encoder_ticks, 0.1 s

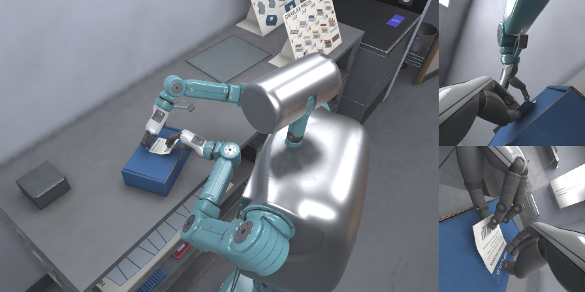R joints 58 34 -44 87 -98 69 115, 563 -136 95, 35 10 -93, -4 100 9, 18, tips 13 31 123, 21 64 125, 5 65 124. L joints 45 -14 -84 85 130 93 -100, 472 -142 107, 76 3 -64, -64 -3 -77, 2, tips 15 -38 124, 22 -54 126, 3 -56 124. Torso joints 328. Base. Camera 14 615 1040, 24 -64 -73, -93 -37 2
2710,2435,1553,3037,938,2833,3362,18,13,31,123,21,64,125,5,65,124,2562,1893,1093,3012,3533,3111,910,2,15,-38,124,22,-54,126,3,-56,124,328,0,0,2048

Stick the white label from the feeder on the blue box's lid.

2703,2430,1549,3022,939,2829,3348,15,16,33,123,21,62,124,5,65,124,2563,1893,1095,3010,3534,3110,909,27,15,-23,124,22,-67,126,3,-66,125,327,0,0,2048
